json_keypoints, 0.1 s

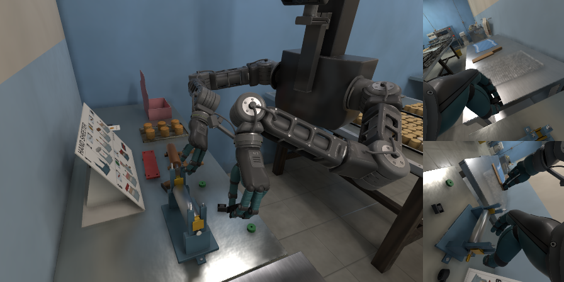R 636 -27 175, 54 -16 -83, 36 93 5, 58, tips 14 10 124, 24 84 126, 6 84 125, -10 41 65. L 665 231 211, 27 -8 -96, -26 -97 1, 14, tips 15 -33 123, 24 -62 125, 6 -62 125, -10 -43 55. Base. Camera 949 498 588, -54 -69 -48, -80 61 3
{"right": {"points": [572.0, -8.7, 274.8, 622.5, -64.1, 173.2, 650.4, 9.1, 177.5], "thumb": [14.5, 10.5, 124.1], "index": [23.6, 84.2, 125.5], "middle": [6.2, 83.7, 125.1], "ring": [-9.8, 40.7, 65.4]}, "left": {"points": [633.0, 240.4, 326.6, 660.7, 214.8, 211.4, 669.4, 247.7, 211.3], "thumb": [15.0, -32.6, 123.4], "index": [23.9, -61.7, 124.6], "middle": [6.0, -61.5, 124.9], "ring": [-10.0, -43.2, 55.3]}, "base": [0.0, 0.0, 0.000]}

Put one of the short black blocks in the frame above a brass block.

{"right": {"points": [558.6, -9.5, 281.5, 603.7, -65.4, 177.4, 639.1, 5.5, 185.1], "thumb": [14.6, 9.6, 124.1], "index": [23.4, 84.4, 125.5], "middle": [6.2, 84.3, 125.0], "ring": [-9.8, 40.6, 64.9]}, "left": {"points": [633.3, 240.3, 326.8, 662.8, 221.6, 211.5, 667.9, 240.9, 211.5], "thumb": [17.2, -54.5, 115.0], "index": [21.7, -51.1, 120.8], "middle": [5.2, -50.4, 120.0], "ring": [-10.0, -43.3, 55.2]}, "base": [-0.1, 0.0, 0.000]}
